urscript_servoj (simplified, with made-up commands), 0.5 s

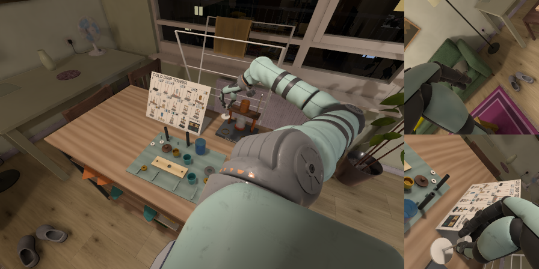R joints -48 63 52 96 116 -74 -11, 201 -648 271, 1 0 -100, 100 -1 1, 5, tips 13 30 104, 20 47 106, 5 50 105. L joints 81 86 -47 106 118 -103 73, 460 318 527, 0 0 -100, -100 0 0, 81, tips 13 10 103, 18 -89 104, 3 -90 105. Torso joints 424. Base. Head -63 46. Camera 29 -73 699, 31 -62 -72, -89 -46 0
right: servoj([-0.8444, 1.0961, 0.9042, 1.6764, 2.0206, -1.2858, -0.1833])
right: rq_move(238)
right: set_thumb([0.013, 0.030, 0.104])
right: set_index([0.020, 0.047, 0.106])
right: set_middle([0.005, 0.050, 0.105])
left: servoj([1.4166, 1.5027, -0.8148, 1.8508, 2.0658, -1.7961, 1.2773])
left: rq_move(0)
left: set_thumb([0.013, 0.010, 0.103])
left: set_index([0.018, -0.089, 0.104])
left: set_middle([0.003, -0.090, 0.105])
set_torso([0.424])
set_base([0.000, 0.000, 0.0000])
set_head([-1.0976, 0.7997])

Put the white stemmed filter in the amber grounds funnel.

right: servoj([-0.8077, 1.1887, 0.9488, 1.3106, 1.9607, -1.2513, -0.1161])
right: rq_move(255)
right: set_thumb([0.014, 0.038, 0.102])
right: set_index([0.019, 0.042, 0.104])
right: set_middle([0.005, 0.046, 0.104])
set_base([0.000, 0.000, 0.0003])
set_head([-1.0959, 0.7994])
